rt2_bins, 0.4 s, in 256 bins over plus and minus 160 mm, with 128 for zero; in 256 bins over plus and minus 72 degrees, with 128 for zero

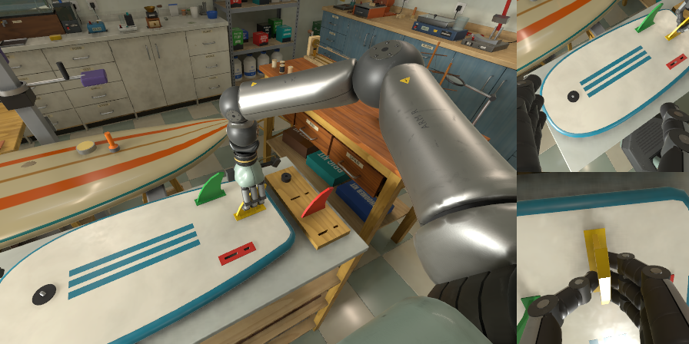R 559 -230 87, -12 0 -99, -99 2 12, 1, tips 0 -11 144, 23 6 147, 0 7 146, -23 7 146. L 432 252 370, 53 -34 -78, -59 -80 -5, 126, tips 0 76 145, 23 -74 147, 0 -74 147, -23 -74 147. Base. Head -27 43. Camera 128 -36 653, 65 -33 -69, -45 -89 0

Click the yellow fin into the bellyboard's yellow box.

0 128 128 125 128 128 128 255 128 128 128 128 128 128 128 128 128 128 128 128 128 128 128 128 128 128 0 128 128 128 128 128 128 128 128 128 128 128 128 128 128 128 128 128
